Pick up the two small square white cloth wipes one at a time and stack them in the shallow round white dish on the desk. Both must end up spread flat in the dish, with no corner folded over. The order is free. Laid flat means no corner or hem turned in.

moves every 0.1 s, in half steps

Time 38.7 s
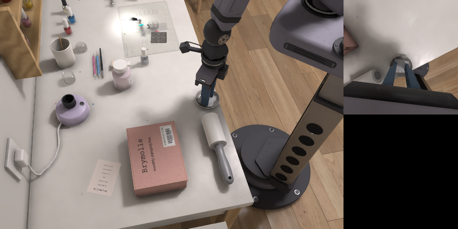C556 R529709407499600499545502589029e560570422

R500492500
R500480500
R500464500501500504500
R501454502508500514500
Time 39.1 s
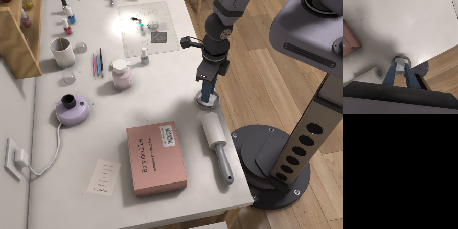C556 R528705407498600499545502589029e562567423

R501448502513500523511
R504446499515500526500
R509448494515502526519
R516454492515502526500
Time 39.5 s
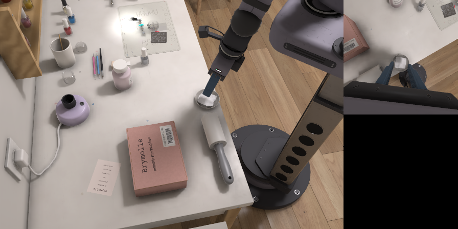C556 R530693406478597510545501589050e575558421

R522458489515500526510
R526464485515500526500
R528470485514502525510
R525476486511502522500
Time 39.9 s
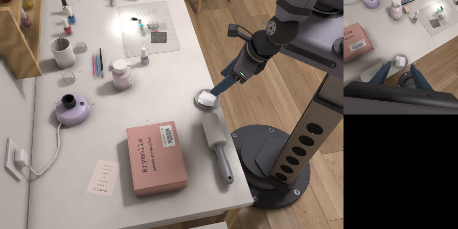C556 R536686403462590519545500589070e587554418

R522482489509500518510
R517488493507500512500
R511494496505500507500
R506498498
